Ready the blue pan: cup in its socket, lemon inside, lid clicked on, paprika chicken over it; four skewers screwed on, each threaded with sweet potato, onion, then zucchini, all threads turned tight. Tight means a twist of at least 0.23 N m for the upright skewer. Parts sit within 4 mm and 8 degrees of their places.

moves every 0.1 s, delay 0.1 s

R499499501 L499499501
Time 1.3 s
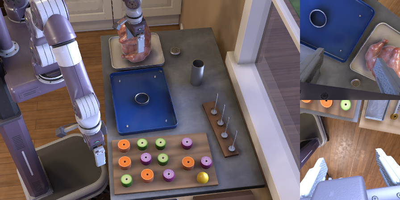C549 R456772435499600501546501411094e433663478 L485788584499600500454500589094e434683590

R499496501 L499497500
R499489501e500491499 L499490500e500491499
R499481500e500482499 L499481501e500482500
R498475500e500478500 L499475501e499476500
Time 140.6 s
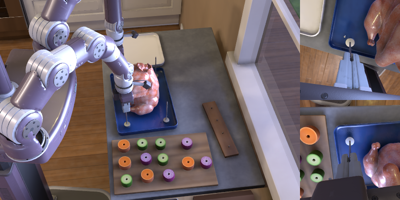C549 R477814513500600500473500596004e454698482 L465810575500600500525500403004e460683569

hold
L499501508
L499503515
L499506512
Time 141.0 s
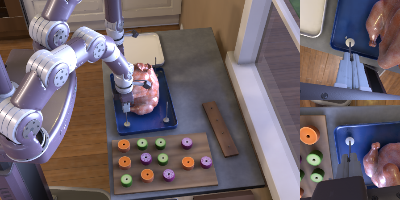C549 R477814513500600500473500596004e454698482 L465811579500600500525500403004e460684572

L499507505501500500500
L499507501
L499505499
L499502499e496504497
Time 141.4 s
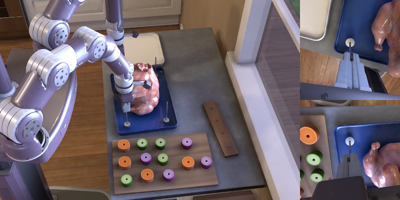C549 R477814513500600500472500596004e454698482 L465814580500600500524500403004e461687574

hold
Le496502497
hold
hold
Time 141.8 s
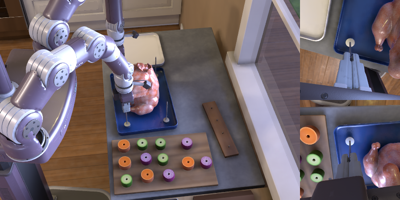C549 R477814513500600500473500596004e454698482 L465814580500600500524500403004e460687573

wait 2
L499500499
hold
L498500499501503500500
L498500499501523500500
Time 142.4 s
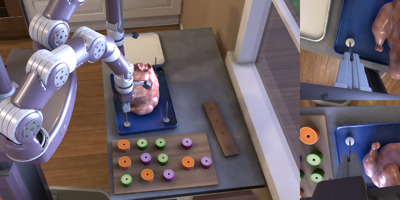C549 R477814513500600500473500596004e454698482 L465814580500600500524500403004e461687574

L499500499501543500500
L499501498501553500500
L499500499500555501500
L499500499500555501500
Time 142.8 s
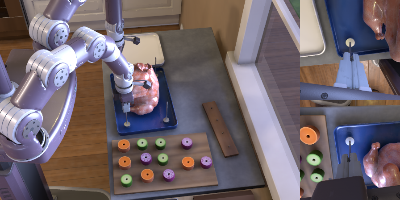C549 R477814513500600500473500596004e454698482 L465815580500600501462501407004e461688574

L498499499501555501500
L498500498501556501500
L499500499501555501500
L499500499501555501500
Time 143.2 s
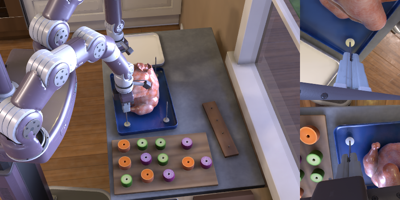C549 R477814513500600500473500596004e454698482 L466816580500600500406500465004e459689572

L498499498500555500500
L498500498500555500500
L497500498501555501500
L497500498501555501500
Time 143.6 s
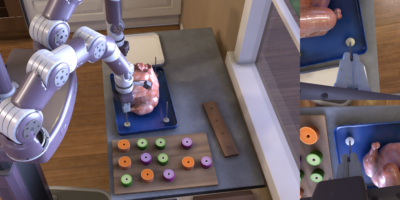C549 R477814513500600500473500596004e454698482 L466816580500600500411500545004e459689572

L497500498500555501500
L497500498500555501500
L496500498501554502500
L496500499501554502500
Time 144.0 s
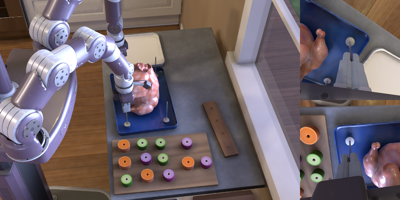C549 R477814513500600500473500596004e454698482 L466816580501600500473500596004e459689572

L496500499501556502500
L496500499501555502500
L496500500501555501500
L497499500501555501500
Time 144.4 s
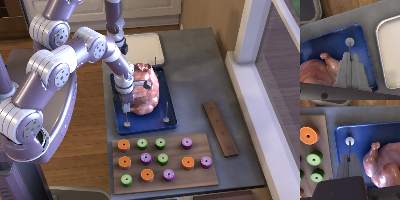C549 R477814513500600500473500596004e454698482 L466816580501600500552500586004e459689573

L497500500502555501500
L497500500502555501500
L497499500502552501500
L497499501501532500500
